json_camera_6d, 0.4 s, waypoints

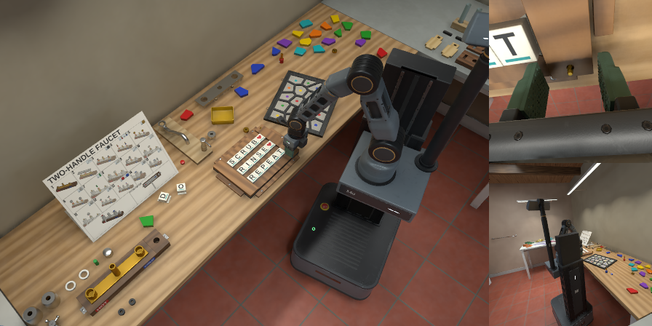R 205 -59 1719, 1 57 82, 67 -61 42, 54. Base. Camera 1419, -1 -57 -82
{"arm": {"position": [0.205, -0.059, 1.719], "rotation": [-0.742, -0.545, 0.391, 0.671, -0.612, 0.419], "gripper": 0.054}, "base": [0.000, 0.000, 0.000]}

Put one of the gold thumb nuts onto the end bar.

{"arm": {"position": [0.178, -0.091, 1.703], "rotation": [-0.969, -0.195, 0.150, 0.246, -0.796, 0.553], "gripper": 0.037}, "base": [0.000, 0.000, 0.000]}
